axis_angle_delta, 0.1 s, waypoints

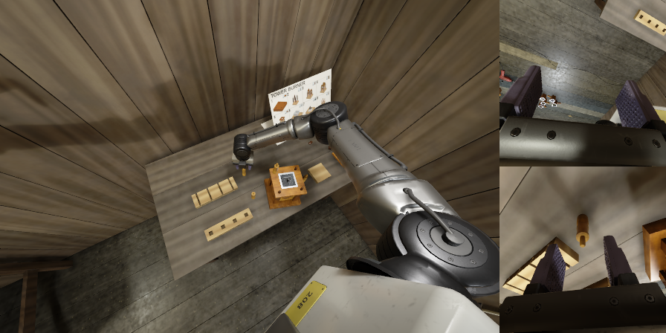R 522 -267 907, 0 0 -100, -69 -72 0, 50. L 352 380 1466, 0 0 -100, 0 -100 0, 94. Base. Head -40 63. Camera 208 -41 1646, 35 -29 -89, -65 -76 0

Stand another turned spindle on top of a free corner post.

right position: -0.1 0.1 -2.0; rotation: 0.46 0.51 0.72 0.4; gripper: 3.8
left position: 0.0 0.0 0.0
base: 0.0 0.0 0.0
head: 1.0 0.0
